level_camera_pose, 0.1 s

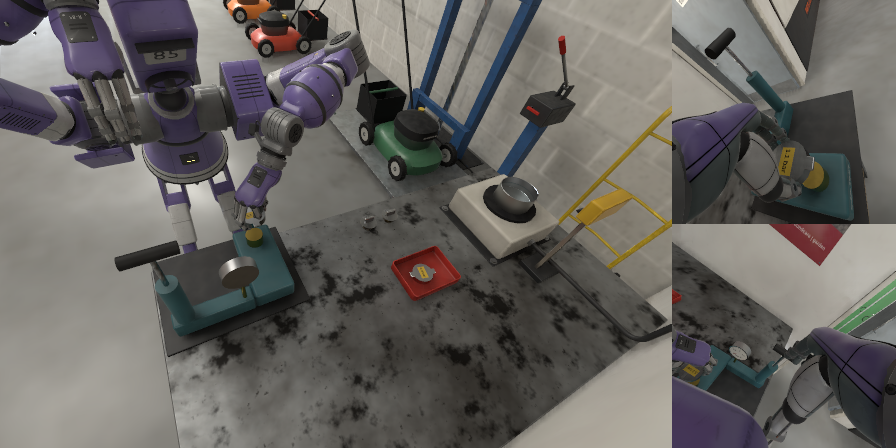R -309 308 471, -2 100 6, 45 6 -89, 96, tips 15 -12 123, 21 106 124, 4 106 125, -13 107 122. L -137 586 507, 1 100 0, 50 0 86, 48, tips 15 -15 124, 25 -79 126, 6 -77 125, -10 -43 56. Camera 753, 8 76 65, 99 -10 0
R423577368498600506545506411096t500500500i500500500m500500500r500500500 L466647377501600500550500586048t500500500i500500500m500500500r500500500

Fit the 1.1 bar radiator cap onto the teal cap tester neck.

L464647377500600500550500586033t505455484i496528493m499522493r500499500
